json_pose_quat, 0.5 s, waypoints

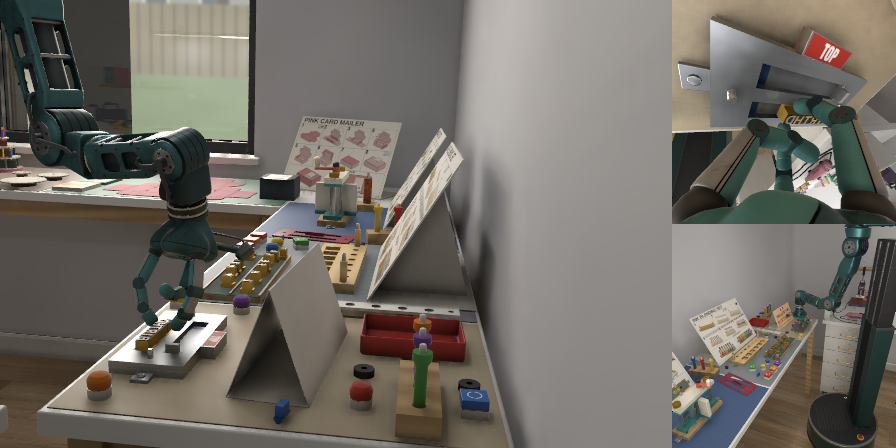R 307 -301 33, -23 -34 -91, -47 -78 41, 33, tips 0 30 107, 19 11 153, -19 11 153. Base. Camera 282 -1251 372, 27 94 -20, 96 -27 4
{"arm": {"position": [0.307, -0.301, 0.033], "rotation": [0.200, 0.942, -0.263, -0.066], "gripper": 0.033, "thumb": [0.000, 0.030, 0.107], "index": [0.019, 0.011, 0.153], "middle": [-0.019, 0.011, 0.153]}, "base": [0.000, 0.000, 0.000]}

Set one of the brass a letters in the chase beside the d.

{"arm": {"position": [0.317, -0.283, 0.057], "rotation": [0.200, 0.943, -0.258, -0.065], "gripper": 0.032, "thumb": [0.000, 0.030, 0.106]}}
